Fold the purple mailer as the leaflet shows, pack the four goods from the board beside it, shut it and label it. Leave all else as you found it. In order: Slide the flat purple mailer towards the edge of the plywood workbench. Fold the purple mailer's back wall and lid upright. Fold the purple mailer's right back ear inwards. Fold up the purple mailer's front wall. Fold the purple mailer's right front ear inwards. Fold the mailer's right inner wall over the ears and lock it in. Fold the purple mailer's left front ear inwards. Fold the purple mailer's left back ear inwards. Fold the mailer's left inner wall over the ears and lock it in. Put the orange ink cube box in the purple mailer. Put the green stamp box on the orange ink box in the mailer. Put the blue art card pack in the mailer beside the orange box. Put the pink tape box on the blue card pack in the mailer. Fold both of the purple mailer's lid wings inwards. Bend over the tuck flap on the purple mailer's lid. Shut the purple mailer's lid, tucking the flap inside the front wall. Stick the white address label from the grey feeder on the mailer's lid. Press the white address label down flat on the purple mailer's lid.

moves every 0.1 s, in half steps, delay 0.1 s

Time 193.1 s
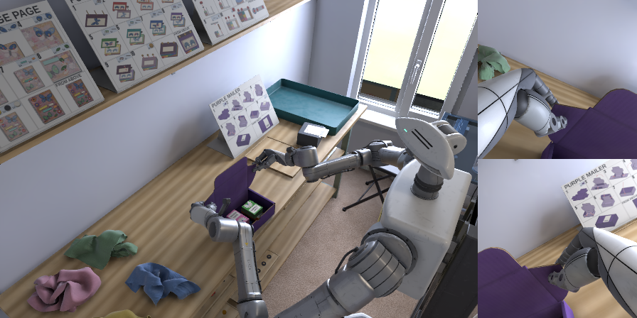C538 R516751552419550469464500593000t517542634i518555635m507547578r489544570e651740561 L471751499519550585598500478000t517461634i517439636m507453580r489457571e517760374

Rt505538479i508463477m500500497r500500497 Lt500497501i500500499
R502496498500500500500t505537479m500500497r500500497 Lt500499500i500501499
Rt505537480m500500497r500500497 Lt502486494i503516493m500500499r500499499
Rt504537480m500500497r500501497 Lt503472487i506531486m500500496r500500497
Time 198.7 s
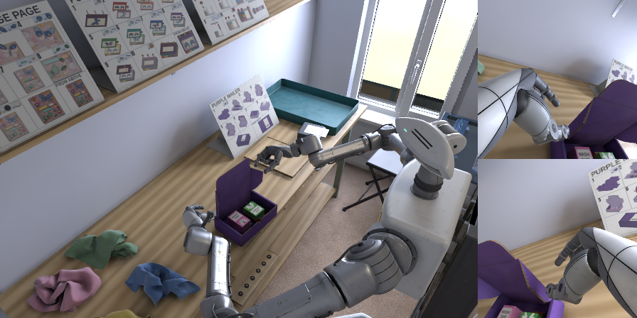C538 R524751554437550441431499573023t514524634i517578635m507547580r489544571e662723569 L470751491549549572582501443023t514477634i516422635m507453580r489457571e493715356

R487498513500484502500 L483498511500516502500
R493496512500490500500 L476490496
hold
hold
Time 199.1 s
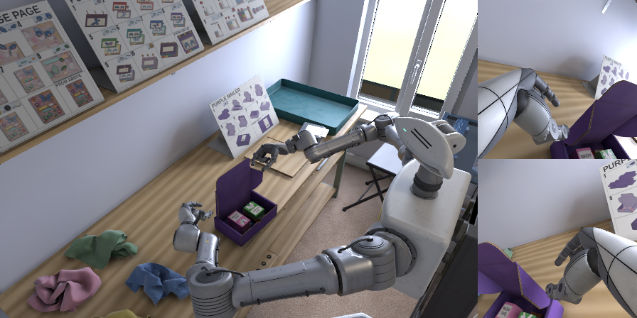C538 R521752557443549435424499565023t514524634i517578635m507547580r489544571e657713572 L467751494556549567576502435023t514477634i516422635m507453580r489457571e486691368

L504498496
hold
hold
hold
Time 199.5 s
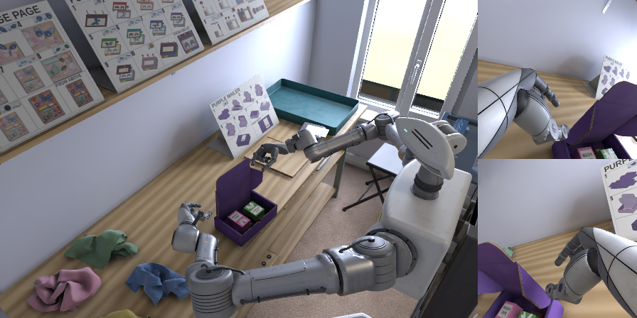C538 R521751556443550435424499565023t514524634i517578635m507547580r489544571e657713572 L467751493556549566576502435023t514477634i516422635m507453580r489457571e486690368

hold
hold
L506498498
hold
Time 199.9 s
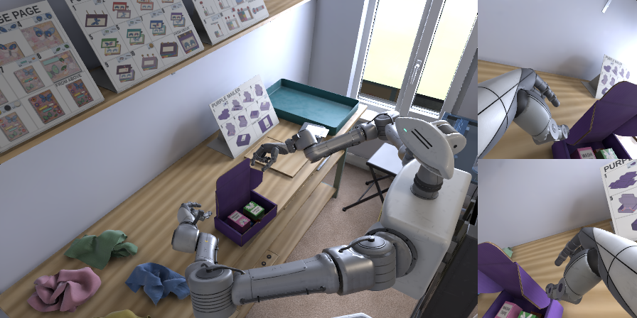C538 R521751556443550435424499565023t514524634i517578635m507547580r489544571e657713572 L467751493556550566576502435023t514477634i516422635m507453580r489457571e486690368

hold
R502498498
hold
R499498488 L512500507
R490498469502502502500 L527500520500502502500
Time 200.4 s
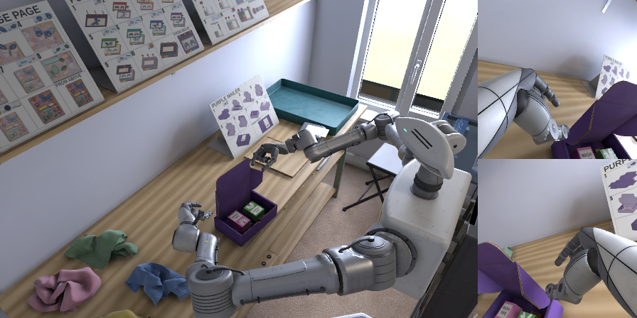C538 R521751556443550435424499565023t514524634i517578635m507547580r489544571e657713572 L467751493556550566576502435023t514477634i516422635m507453580r489457571e486690368

R483500455502504502500 L538500530
R479500451 L542498533502504500500
R479496453500504502500 L540498531
R479496459e475534488 L538496530502502502500
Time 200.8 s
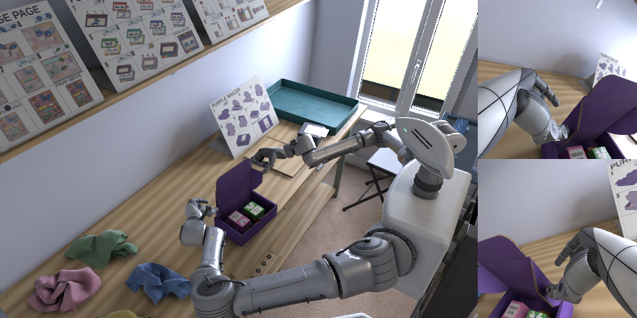C538 R517752547441550437426498567023t514524634i517578635m507547580r489544571e654723569 L475751500558550565574502433023t514477634i516422635m507453580r489457571e487703368

R480498463 L534498528
R480498465t500500501 L530498526
R480498467 L531498524
R480498469 L531498522
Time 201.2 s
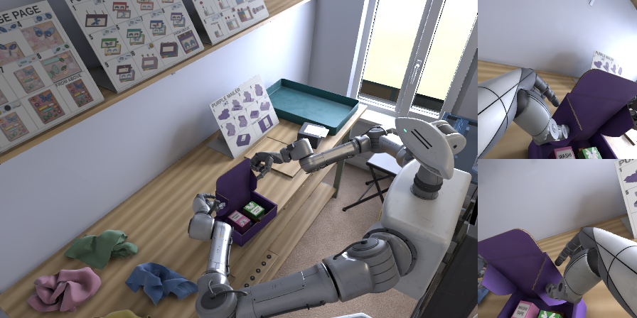C538 R513752541441550437426497567023t514524634i517578635m507547580r489544571e651727568 L480752505557550565574503433023t514476634i516422635m507453580r489457571e489713369

R484498473 L527498518
Lt500499500
hold
hold
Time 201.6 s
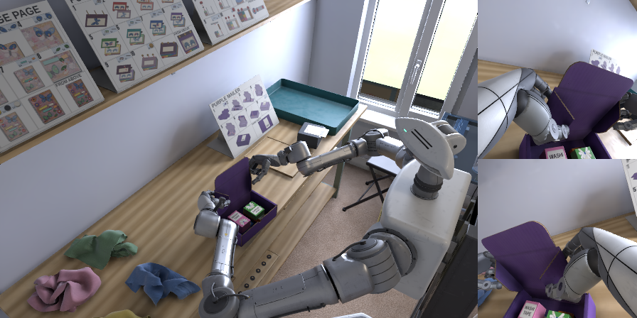C538 R511752537441550437426497567023t514523635i517578635m507547580r489544571e647730566 L484751508557550565574503433023t514476634i516422635m507453580r489457571e491719371

R500498500t500502499i499499500 L502498500t500493499i500506499m500500499r500500499
Ri499495500 L500498502t500493499m500500498r500499498
R498498502i500495500 L500498504t500494499m500500498
R498498502t500501500i500499500 L500498502t500493499i501507499m500500498r500500498
R498498502t501509499i501494499m500500499r500500499 L500498502t500492499i501508499m500500498r500500498
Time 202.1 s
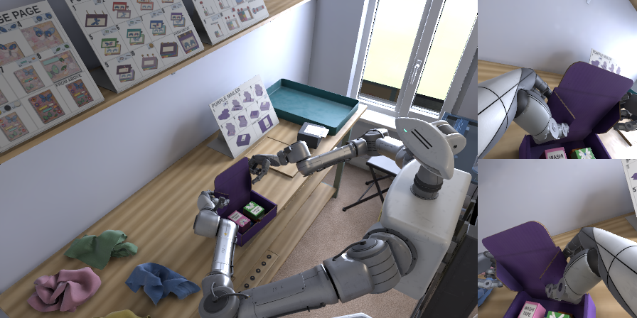C538 R510752537441550437426497567022t514523634i516576636m507547580r489544571e647730566 L484751508557550565574503433018t515473634i516424635m507453578r489456569e491719371

R498498502t501509499m500500498r500500498 L498498502t500492499i501509499m500500497r500500497
R498498502t501509499i501493499m500500497 Lt500491498i501510498m500500497
R498498502t500506499i501493499r500500498 L500498502t500490498i501511498m500500497r500499497
R498498502t500506499i501493499 L500498502t500489497i502511497m500500497
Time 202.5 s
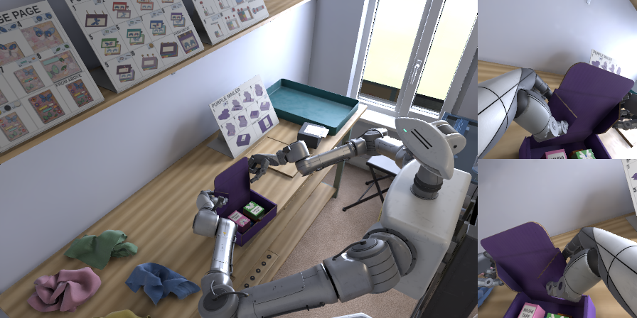C538 R509752538441550437426497567016t515528634i517572635m507547578r489544569e646729567 L483751509557550565574503433011t515469633i517429634m507453574r489456566e490718372

R498498502t500508498i501493498m500500499 L500498502t499490497i501511497r500499497
R498498502t500510498i500493498r500500499 L500498502t499490497i501511497m500499498
R500498502t500510498i500492498m500500499 L498496502t499490497i501511497m500499498r500499498
R500498502t500509498i501492498m500500499r500500499 Lt499490497i502511497m500499498r500499498
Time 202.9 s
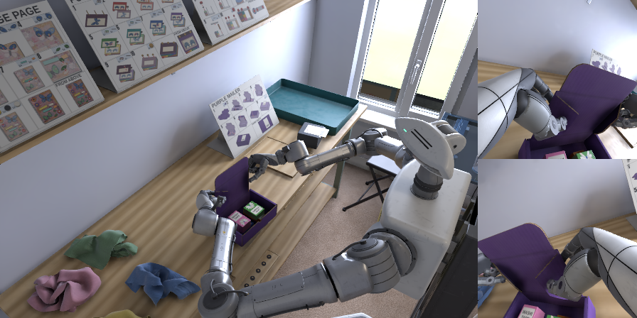C538 R509752539441550437426497567010t516532633i517568634m507547576r489544568e645729567 L482752510557550565574503433002t517462632i517435633m507453571r489455563e490718373

R500498504t500510498i502491498m500500499 L500496500t499490497i502510497m500499498
R498498504t500510497i502490497m500500499r500501499 L498498502t498491497i501509497
Rt499511497i501490497m500501498r500501498 Lt498491498r500500499
R500496500t499511497i501490497m500500497r500500497 Lt498491497i501509497m500500499
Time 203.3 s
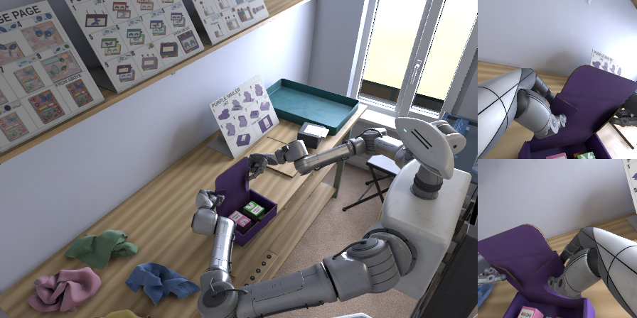C538 R508752539441550437426497567002t516537633i518563634m507547575r489544567e645729567 L482751510557550565574503433000t517458631i518440632m507452568r489454561e490717374

Rt499511497i501489496m500500497r500501497 Lt498491497
R502496498t499511497i502489496m500500497r500501497 Lt498490497i502510497
Rt499510497i502490497m500500497r500501497 Lt498488496i502512496
Rt499508498i501492498 Lt499489496i502511496
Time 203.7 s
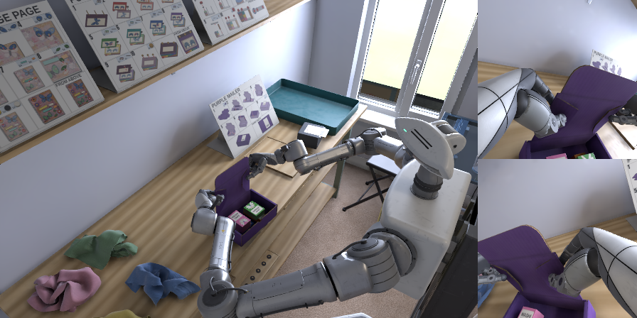C538 R508752540440550437426497567000t517541632i518559633m507547571r489545563e644729567 L482751511557550565574503433000t517458632i518440633m507452567r489454560e490717374

R504498496t500502499i500497499m500500501r500500501 L504498496t499497499i500503499
R508498495t500500499i500500499m500500502 L505498492t500501500i500499500
R510496495t500499499i500501499 L507498490
R514496499 L505498486t500501499i500499499
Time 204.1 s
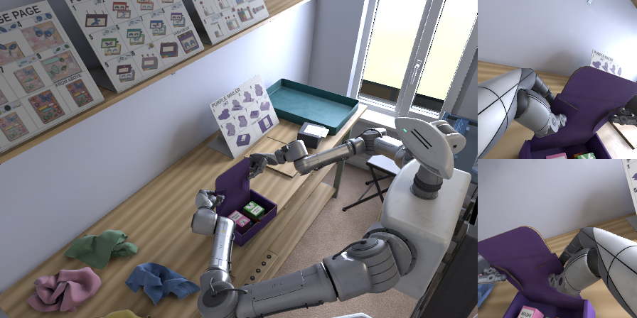C538 R508752539440550437426497567000t517539633i518560634m507547571r489546563e645729567 L482751510557550565574503433000t517459632i518439634m507452567r489454560e490717373

R525498514t500501500i500500499 L490498473t500500499i500500499
R538500530t500499500i500501500 L472498460t500501499i500499499
R545498541t499495500i499505500m500500502r500499503 L465496452t499506500i500495500m500501503r500501503
R547498543t499492501i499509501m499500505r500498505 L465498452500502500500t498510501i499492501m500501504r500502506
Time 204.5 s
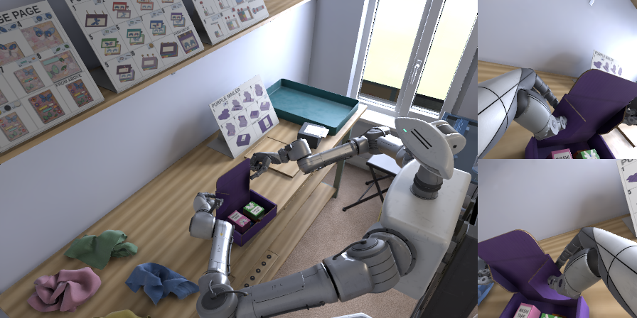C538 R513752542440550437426497568002t516537633i517564633m508547572r489546563e650727568 L479751505557550565574503433002t517462632i517435633m507452567r489454560e489714370

R545498541m499500506r500499505 L465498452t499508502i499493502m500501508r500503507
R546500539502498500500t499496501i499505501m499500505r500499505 L461492451500498502500m500501508r500501506
R550500529510486495500t500498501 L477470450495498514500t500502501r500500505
R553500515519474491500i500501501m500500502 L499448454490502525500m500500503
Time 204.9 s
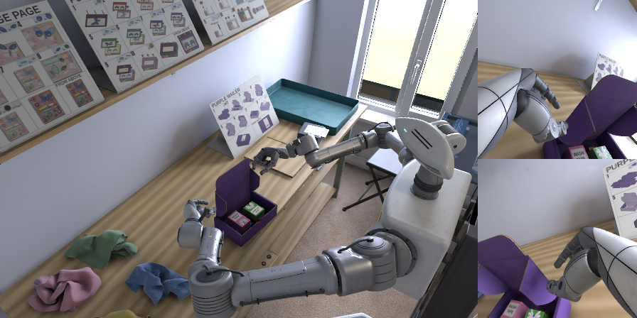C538 R523752552441551437425497567015t515529634i516573635m507547578r489544570e660717571 L470751495556550566574504433015t515471634i517427635m507454577r489457569e486691366

R546496495527466488500t500499500r500500501 L522422463488502537500m499500502e523558425
R540498476531460484500 L540408476485500545500m499499502e522558443
R534500468533456482500 L548400495485496551500e512532475
R534500466535454482500 L559400516486496555500
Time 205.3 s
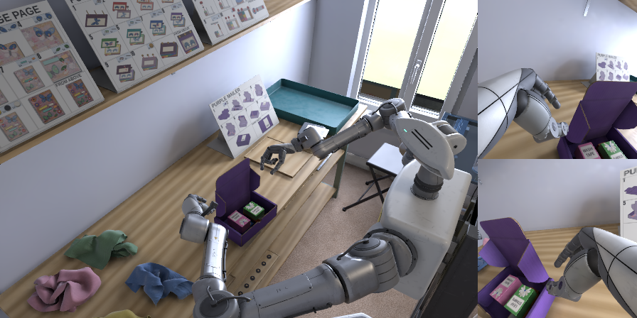C538 R533753550462567436411493545016t515528634i517574636m507547580r489543571e656688576 L474736488540570560571518432016t515472634i517427635m506453579r489456571e491700353

R532502462539452484500e418360491 L563414542489494551500m500500501
R529502460541448487500e413380482 L562438568493492544500
R521506457541446489500e415404479 L559464588498490534500
R511508457540446495500e415424477 L554484600502488528500
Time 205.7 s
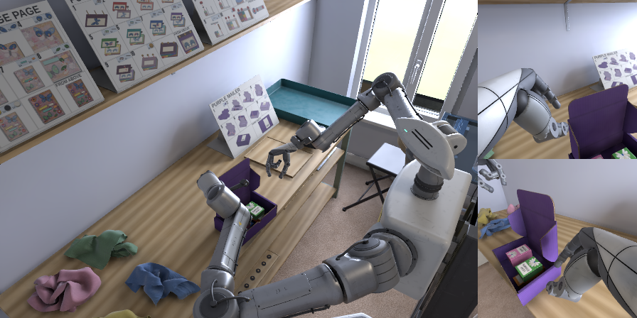C538 R539754544485583446402493517017t515528634i517574636m507547580r489543571e646669574 L483722495513582555566534433016t515472634i517427635m506453580r489456571e488702361

R501510454540446501500e423450479 L550492601505486522500
R493508451540444507500 L550494601505486522500
R489510453539444511500 L541496581503490518500
R487512455537446514500 L525498544
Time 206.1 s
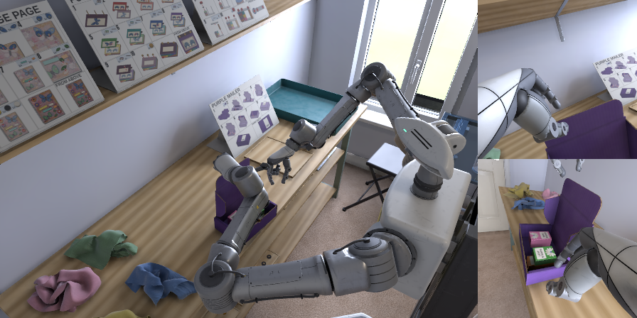C538 R540757536501595469403494478017t515528634i517574636m507547580r489543571e633659571 L492720515494582557565546440016t515472634i517427635m506453580r489456571e487710387

R485512455535446514500
R485512453535446514500
R487524457533452512500
R490548467525462510500
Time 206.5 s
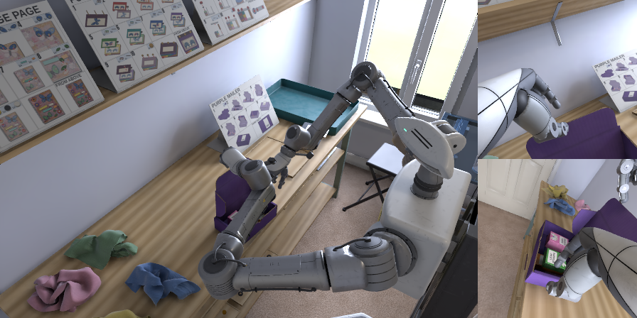C538 R537760529498600495419495441017t515528634i517574636m507547580r489543571e622656568 L494719521489582557564549442016t515472634i517427635m506453580r489456571e488712395

R495552480516474507500
R499532492
hold
hold
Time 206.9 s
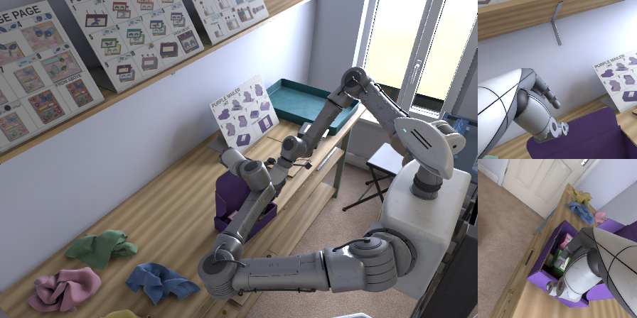C538 R535769525492599507433500426017t515528634i517574636m507547580r489543571e615661566 L494720521489582557564549441016t515472634i517427635m506453580r489456571e489712395

hold
hold
hold
L498500500
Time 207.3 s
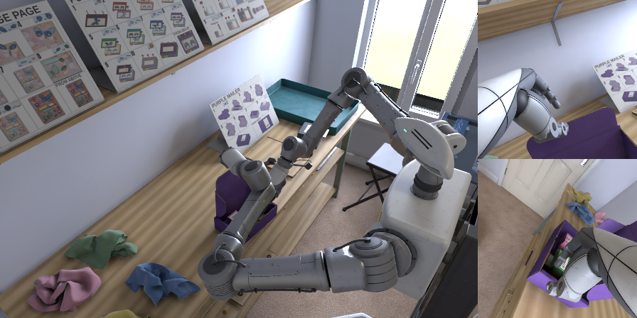C538 R535769524492599507433500426017t515528634i517574636m507547580r489543571e615662567 L494720521489581557564549442016t515472634i517427635m506453580r489456571e489712395

L498500498e498494498
hold
hold
hold
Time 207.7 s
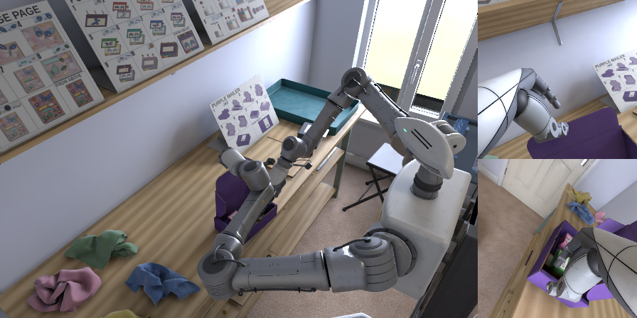C538 R535769525492599506432500426017t515528634i517574636m507547580r489543571e615662567 L494720521489581557564549442016t515472634i517427635m506453580r489456571e488711394

R500512500502500500500i500499500 L500512500
R498528500t500501500i500498500 L500526502500500502500
R498536500t501508499i501491498m500500499r500500499 L500534504
R498536502t500502500i499498500m500500501r499500500 L500532504
R498536502500502500500t500505499i500494499m500500499r500500499 L500532502500502502500
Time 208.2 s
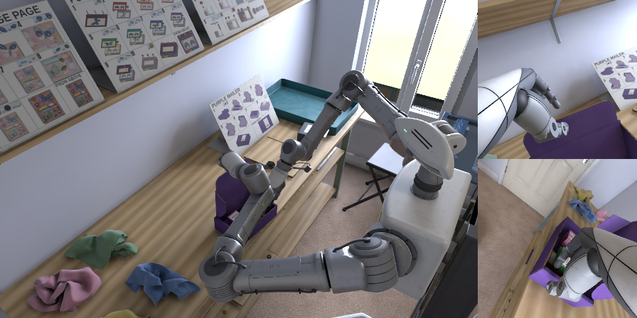C538 R535773525493599507432500426013t515530634i517571635m507547579r489543571e613665567 L494724522489581557564550441016t515472634i517427635m506453580r489456571e489715395

R498534502t499497501i499503501m500500501r500500501 L502530502
R498520500 L502518500
R500506498502500502500
Rt500499500 L500500498
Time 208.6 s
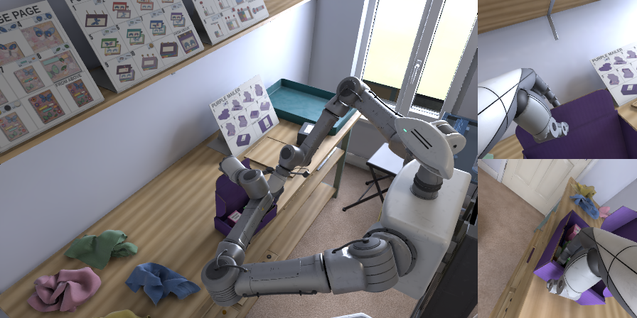C538 R534780526493599507432500427012t515530634i516570635m507547580r489543571e612672568 L493730522489581557563550441016t515472634i517427635m506453580r489456571e491719394

hold
Rt500503500i500497500 L502498498t500499500
Rt501506500i501494500 Lt501496500i500504500
hold
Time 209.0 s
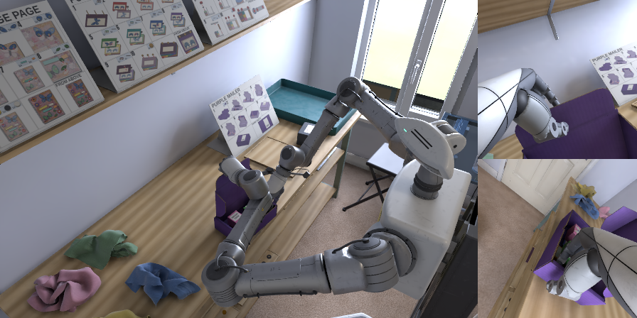C538 R534780525492599508432500427011t515531634i516570636m507547580r489543572e612672568 L493731522489581557563550441015t515472634i517427635m506453580r489456571e491719394

Rt501505500i501494500 Lt501496500i500504500
Rt501504500i500494500 Lt501497500i500504500
Rt501504500i500494500 Lt501497500i500504500
Rt501504500i500499499 Lt500497500i500505500
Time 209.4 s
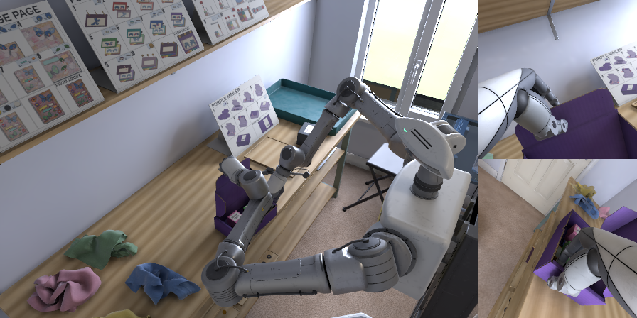C538 R534780525492599508432500427002t516537634i517564636m507547580r489543572e612672568 L493730522489581557563550441009t516467634i517431635m506453580r489456571e491719394

Rt501504500 Lt500497500i500505500
Rt501507498i502489497r500500499 Lt500497500i500505500
Rt502521491i505473490m500500497r500500497 Lt500497500i500505500
Rt504533483i508461480 Lt501497500i501505500
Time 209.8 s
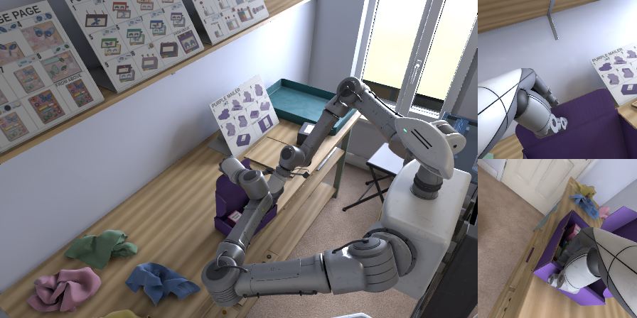C538 R534780525492599508432500427000t517540635i517563636m507547580r489543572e612672568 L493730522489581557563550441002t516464634i517437636m506453580r489456571e491719394

Rt505538480i509461477m500500496r500500497 Lt501497500i501505500
Rt505538480m500500497r500500497 Lt501497500
Rt505538480m500500497r500500497 Lt500493498i501509497m500500499
Rt505538480m500500497r500500497 Lt502478491i504523489m500500497r500500497
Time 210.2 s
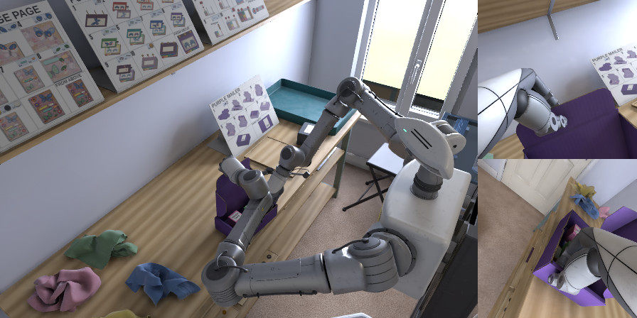C538 R534780525492599508432500427000t517540634i517559636m507547575r489544567e613672568 L493730522489581557563550441000t516462634i518441636m506453580r489456571e491719394

Rt505538480m500500497r500501497 Lt504465483i507534480m500500496
Rt505538480m500500497r500501497 L502498498502500502500t505462480i507533479r500500497
Rt505538480m500500497r500501497 L506500494511500511500t505462480m500500497r500500497
R502500498t505538480m500500497 L511502489521500519500t505463480i507533479m500500497r500500497e517548483
